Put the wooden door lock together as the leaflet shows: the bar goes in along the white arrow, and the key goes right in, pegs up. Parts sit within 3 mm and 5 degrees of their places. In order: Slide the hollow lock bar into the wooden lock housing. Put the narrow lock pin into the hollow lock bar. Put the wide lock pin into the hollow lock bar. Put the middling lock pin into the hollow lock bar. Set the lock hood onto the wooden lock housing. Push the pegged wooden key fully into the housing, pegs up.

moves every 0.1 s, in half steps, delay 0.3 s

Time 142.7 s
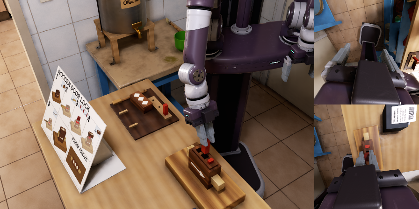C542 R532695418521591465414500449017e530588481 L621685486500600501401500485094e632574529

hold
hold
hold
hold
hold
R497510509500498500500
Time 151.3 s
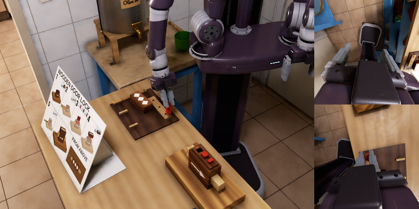C542 R504721492520591464413500451017e510602517 L621685486500600501401500485094e632574529

R535452397
R536452398497498497500
R536450398
R537450399
R536450398
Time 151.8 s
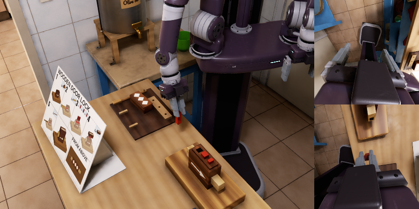C542 R513711468520592465413500451017e520592505 L621685486500600501401500485094e632574529

R536452398499498499500
R535458399
R533468406
R524488431
R514504457
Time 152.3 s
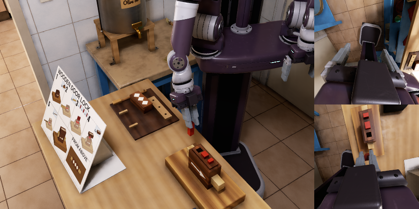C542 R523697440521591465414500450017e527586494 L621685486500600501401500485094e632574529

R506506480
R501502496499500501500
hold
hold
R499508501499500499500 Le503510511
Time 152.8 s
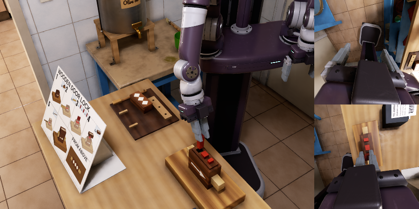C542 R529695424521591465414501449017e529587485 L621685486500600501401500485094e632574529

R497520503
R497520503499502499500
R499510501
R501504499
R503502497
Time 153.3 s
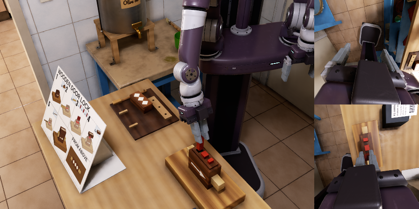C542 R528698424521591464414500449017e528590485 L621685486500600501401500485094e632575530

R503504500
R501508501
hold
hold
R501498501
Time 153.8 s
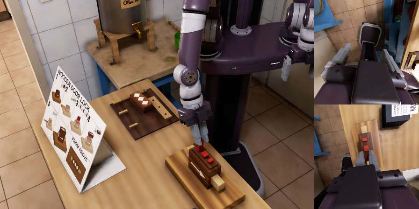C542 R528699424521591464413500450017e528591484 L621685486500600501401500485094e632575530

hold
R501500501
R501510501
R501522501
R501530501
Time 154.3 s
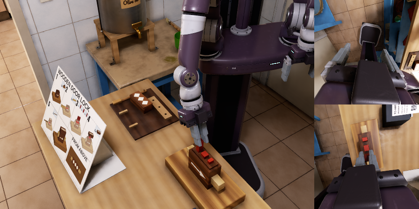C542 R528700424521591464413500450017e528592484 L621685486500600501401500485094e632575530

R500530503
R500524503
R501518501
R501514501
R501510501
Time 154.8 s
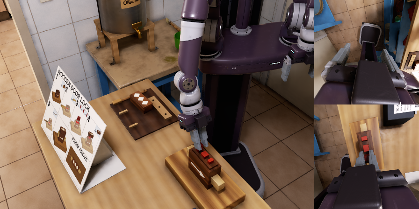C542 R528706424522591464414500450017e527596481 L621685486500600501401500485094e632575530

hold
R501502501
hold
hold
R501500501500500500519
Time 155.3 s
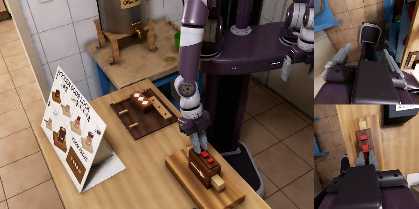C542 R528710424521591464414500450017e527599480 L621685486500600501401500485094e632575530

hold
R500500500
hold
R500490503
R500474503
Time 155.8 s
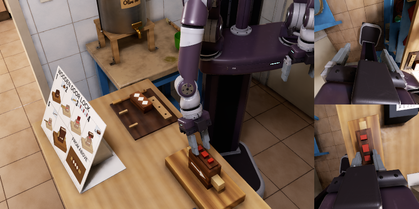C542 R528710424521591464414500450036e527599480 L621685486500600501401500485094e632575530

R496472510
R490484524500498500500
R478500548
R462512572
R453520591501498501500
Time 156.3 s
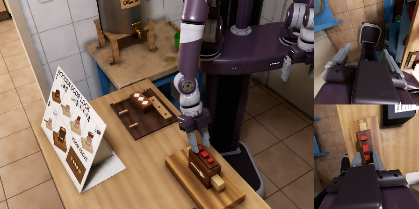C542 R528707424521591463413500450036e527596482 L621685486500600501401500485094e632575530

R448524601501496501500
R447526602501498501528e464508543
R446528604501498501500
R447530602501498501500
R447530602
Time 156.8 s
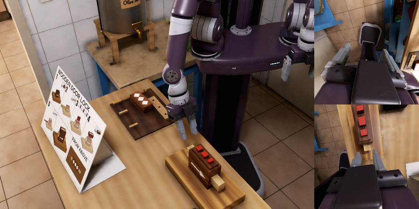C542 R518710443522591464415500448036e522596492 L621685486500600501401500485094e632575530

R447528602501498501500
R447528602503496500500
R446530604
R446530604503498503500
R448528601503498503500e449522554
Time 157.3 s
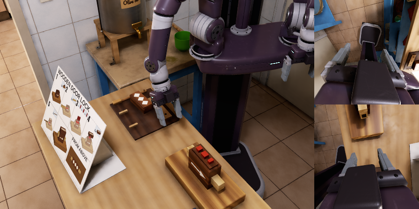C542 R503717469523590463415500447064e511600504 L621685486500600501401500485094e632575530

R447528602e447524557
R447530602504498501500e448528561
R446530604504496501500e454530564
R447528602e458532565
R448528601501498501500
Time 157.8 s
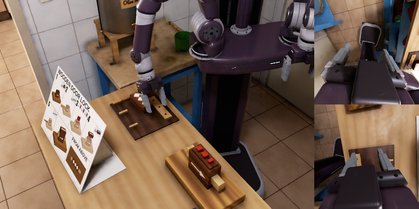C542 R489724494524590464417500445064e497606519 L621685486500600501401500485094e632574530

R455524588501498501500
R465518567
R479512541
hold
hold
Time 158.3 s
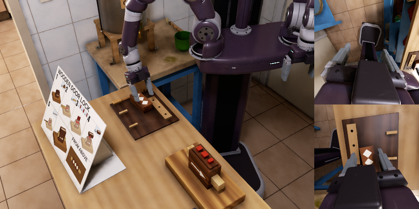C542 R476731519524590464418499443064e487615536 L621685486500600501401500485094e632575530

R500498500
hold
R499508499
R499524493
R499536493
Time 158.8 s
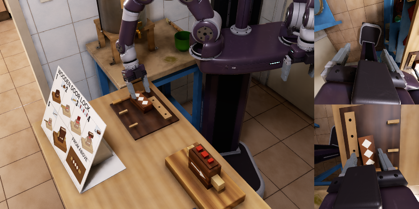C542 R473733525524590465418500443064e485617539 L621685486500600501401500485094e632575530

R501540496
R501532499501500501500
hold
hold
R503498500500500500500
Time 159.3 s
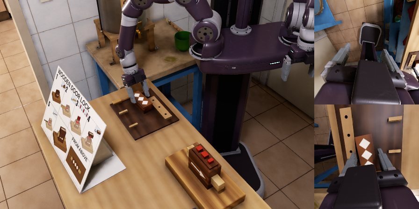C542 R472740524525590465418500442064e482623539 L621685486500600501401500485094e632575530

R503498500
hold
R500498500500500500460
R503498500500500500460
R503498500501500501460
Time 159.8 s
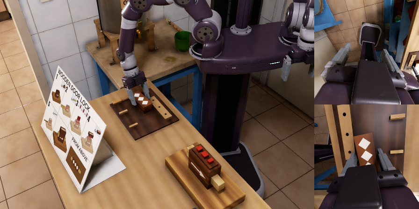C542 R472742524524591465418500442064e482625539 L621685486500600501401500485094e632575530

R503498500500500500490
R501498499500500500490
R501498499500500500490
hold
hold
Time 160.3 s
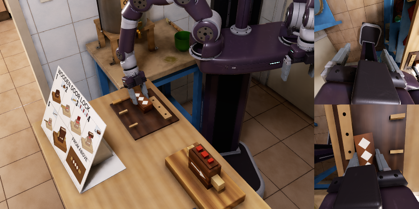C542 R472742524524591466418500442050e482625539 L621685486500600501401500485094e632575530

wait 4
R501498499
hold
hold
R501484499
R504472496
R511468483
R521468467
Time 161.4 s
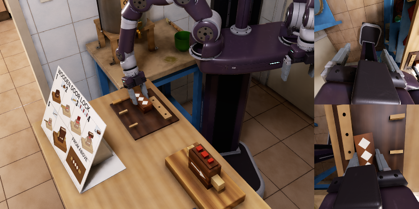C542 R472742524524591466418500442050e482625538 L621685486500600501401500485094e632575530

R534464443499502501500
R545458423
R550456412496502501500
R552454411
R552454411494502500500
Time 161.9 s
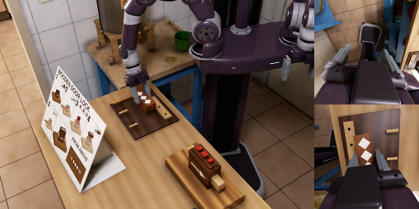C542 R477733515523591466418499443049e486617533 L621685486500600501401500485094e632575530

R552454411
R553456412496502501500
R553456412496502501500
R555454411
R552454411494502500500
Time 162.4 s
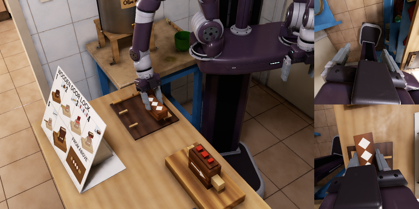C542 R490722492521591464417498444049e498605519 L621685486500600501401500485094e632575530

R552454411
R552454411496502499500e545470469 Le500502500
R552454411496502499500e542472471
R552454411494502500500e541474473 Le500500500
R552454411
